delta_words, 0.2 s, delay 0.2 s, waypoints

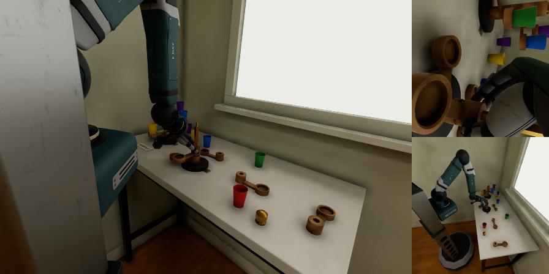R -29 296 705, 63 76 19, -29 1 96, 28, tips 14 23 124, 21 65 125, 4 66 125. Base. Camera 367, 2 33 94, 100 -6 0

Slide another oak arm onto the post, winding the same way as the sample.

R left 1 down 5 near 1 tipaway 0 close 15t501521495i500489497m501493497 B500500500
